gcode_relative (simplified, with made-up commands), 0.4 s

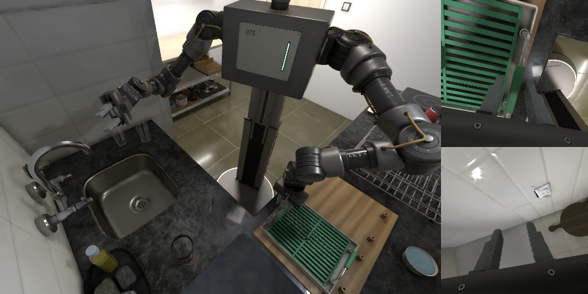R 618 -316 1256, 86 48 18, 4 28 -96, 36. L 418 258 934, 0 0 -100, -35 -94 0, 32. Base. Camera 876 198 1637, -63 -31 -72, -46 89 3

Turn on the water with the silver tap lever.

T1 G91 G1 X1.4 Y0.8 Z-6.2 A1.2 B0.8 C-1.0 S36.4
T2 G91 G1 X0.4 Y0.8 Z6.8 A0.0 B0.0 C0.0 S39.8
